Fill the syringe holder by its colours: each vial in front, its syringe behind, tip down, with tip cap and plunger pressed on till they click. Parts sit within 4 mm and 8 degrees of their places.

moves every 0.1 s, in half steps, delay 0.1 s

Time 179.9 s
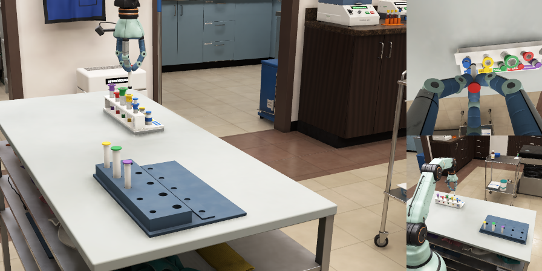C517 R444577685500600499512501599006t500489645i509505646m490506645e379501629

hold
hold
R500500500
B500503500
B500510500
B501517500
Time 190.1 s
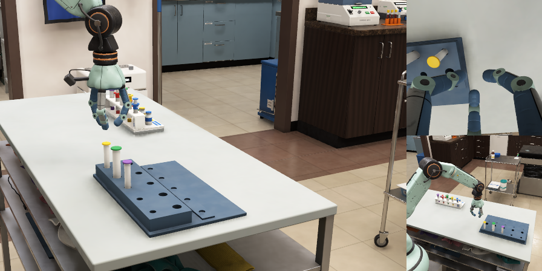C517 R442595593500600500512500599030t500477646i520511647m480511646e370485606

R508504427
R506502451
R502502476
hold
hold
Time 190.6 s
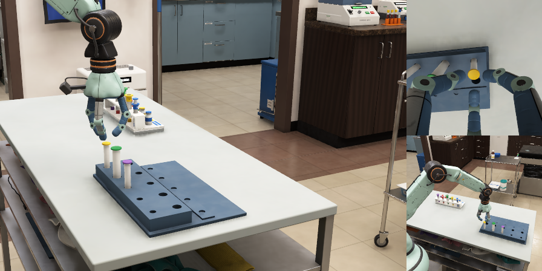C517 R443596579500600500512500599030t500477646i520511647m480511646e372488598

hold
R500516500
R499532498
R500538497
R500534500t500505500i495497500m505497500
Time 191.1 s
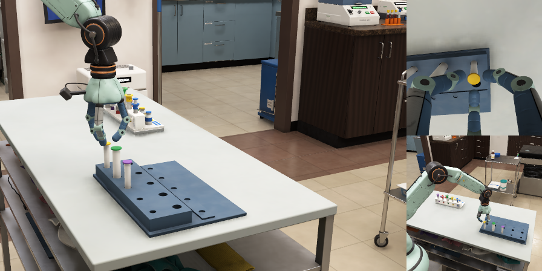C517 R443601579500600500512500599030t500477646i520511647m480511646e373490597

R500520500t500503500i498499499m501499499
R500508500t500504499i494497498m506497498
Rt500504500i496498500m504498500
Rm502499501
Rt500503501i498499501m502499501
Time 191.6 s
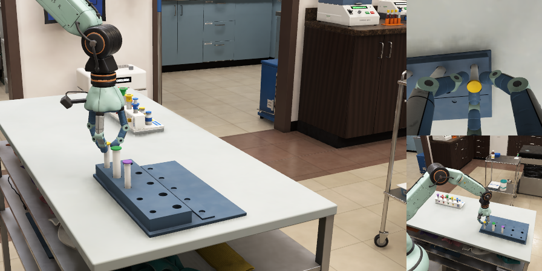C517 R443605579500600500512500599017t500483646i514508646m485508646e375492597

Rt500504500i496498500m503498500
Rt500504500m504498500
Rt500502499i497498499m503498499
Rt500505497i493496496m507496496
Rt500508496i489494494m510494494
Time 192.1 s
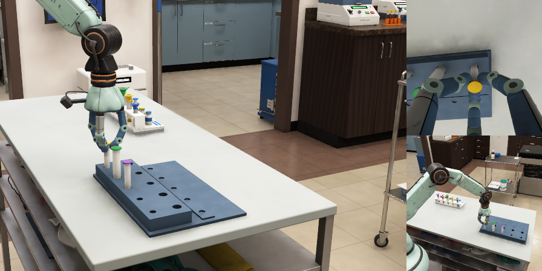C517 R443604579500600500512500599011t500487646i512507647m488507647e375492597

R500496500i490494494
R500476500
R498450501t500506497
R498424511i491495495
R500412527
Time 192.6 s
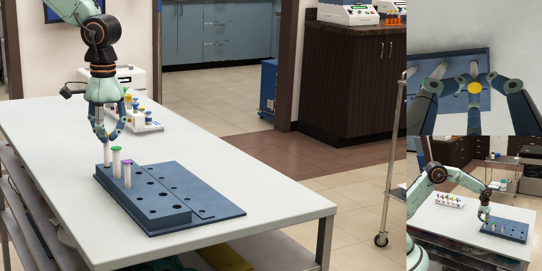C517 R443597579500600500512500599009t500488646i511506646m488506646e373489598

R500426557500496500500
R500450584500494500500
R500474602501494502500
R501490606501494502500
R498496608500494500500
